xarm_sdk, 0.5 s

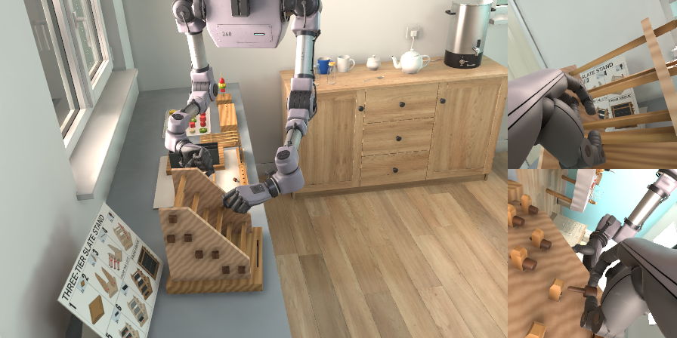R 478 -80 252, 95 21 -24, -18 98 11, 3, tips 16 32 108, 22 57 110, 5 44 67, -12 42 60, -27 39 54. L 576 57 193, 22 -60 -77, -59 55 -60, 11, tips 15 -28 108, 22 -65 109, 5 -44 74, -11 -40 66, -27 -38 59. Base. Camera 1788 490 1083, -83 -24 -50, -24 97 -6
right.set_servo_cartesian([478.1, -80.0, 251.9, 155.3, 74.5, 166.7])
right.set_gripper_position(30)
right.move_thumb(15.7, 32.5, 108.2)
right.move_index(21.8, 57.5, 109.6)
right.move_middle(5.0, 44.2, 67.5)
right.move_ring(-11.6, 41.8, 59.5)
right.move_little(-27.4, 39.0, 54.2)
left.set_servo_cartesian([575.9, 56.6, 192.7, -142.2, -13.3, -143.1])
left.set_gripper_position(95)
left.move_thumb(15.3, -28.4, 108.5)
left.move_index(22.5, -64.5, 109.1)
left.move_middle(5.0, -43.6, 73.8)
left.move_ring(-11.3, -39.8, 66.0)
left.move_little(-27.1, -37.7, 59.2)
base.move(0.0, 0.0, 0.0)

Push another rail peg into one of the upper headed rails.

right.set_servo_cartesian([478.2, -78.5, 251.9, 155.4, 74.4, 166.9])
right.set_gripper_position(0)
right.move_thumb(16.4, 35.0, 107.2)
right.move_index(21.8, 54.6, 108.4)
right.move_middle(5.0, 44.3, 67.7)
right.move_ring(-11.8, 41.9, 59.1)
right.move_little(-27.8, 39.2, 53.7)
left.set_servo_cartesian([575.9, 57.1, 192.8, -142.4, -13.3, -143.0])
left.set_gripper_position(92)
left.move_index(22.0, -63.9, 109.1)
left.move_middle(5.0, -43.6, 73.7)
left.move_ring(-11.5, -39.7, 65.3)
left.move_little(-27.3, -37.3, 58.5)
base.move(0.0, 0.1, 0.0)
